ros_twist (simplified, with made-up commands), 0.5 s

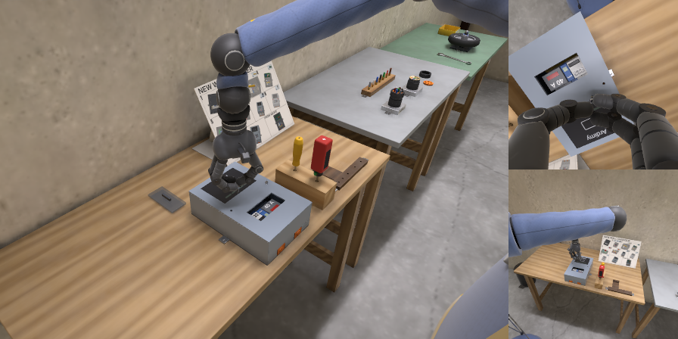R 719 -357 158, -1 -1 -100, 53 85 -1, 0, tips 0 -12 159, 15 9 160, -15 6 160. Base. Camera 202 212 790, 50 -62 -60, -77 -64 2

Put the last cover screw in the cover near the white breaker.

twist: {linear: {x: -0.002, y: 0.044, z: -0.052}, angular: {x: 0.01, y: 0.01, z: 0.03}}
gripper: {position: 0.000}
thumb: {thumb_x: 0.000, thumb_y: 0.000, thumb_z: 0.000}
index: {index_x: 0.000, index_y: 0.000, index_z: 0.000}
middle: {middle_x: 0.000, middle_y: 0.000, middle_z: 0.000}
cmd_vel: {linear: {x: 0.000, y: 0.000}, angular: {z: 0.000}}
